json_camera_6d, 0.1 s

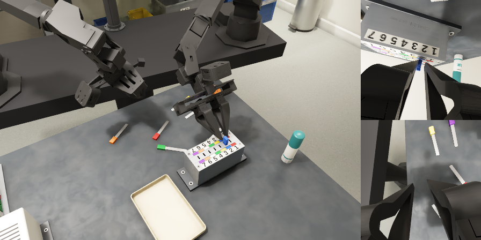R -113 -71 694, 29 42 86, 68 54 -49, 24. L 95 31 581, 42 90 -6, 86 -38 35, 12. Camera 534, -1 -68 -74
{"right": {"position": [-0.113, -0.071, 0.694], "rotation": [0.672, -0.730, 0.127, 0.681, 0.541, -0.494], "gripper": 0.024}, "left": {"position": [0.095, 0.031, 0.581], "rotation": [-0.290, 0.203, 0.935, 0.857, -0.379, 0.349], "gripper": 0.012}}

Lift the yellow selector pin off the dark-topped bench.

{"right": {"position": [-0.113, -0.071, 0.694], "rotation": [0.672, -0.730, 0.126, 0.681, 0.541, -0.493], "gripper": 0.030}, "left": {"position": [0.085, 0.001, 0.579], "rotation": [-0.316, 0.223, 0.922, 0.853, -0.358, 0.379], "gripper": 0.021}}
